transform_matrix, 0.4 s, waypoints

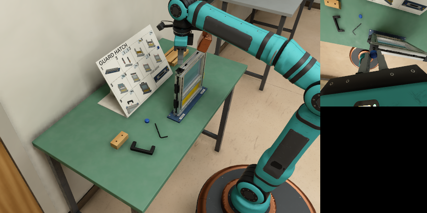R 504 -28 322, -1 0 -100, 45 -89 0, 21. Camera 17 824 977, 41 -60 -68, -82 -57 0
matrix: 0.892 0.453 -0.008 0.504 0.453 -0.892 -0.003 -0.028 -0.009 -0.001 -1.000 0.322; gripper: 0.021

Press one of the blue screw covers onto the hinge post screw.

matrix: 0.892 0.453 -0.002 0.503 0.453 -0.892 0.002 -0.029 -0.001 -0.002 -1.000 0.294; gripper: 0.000
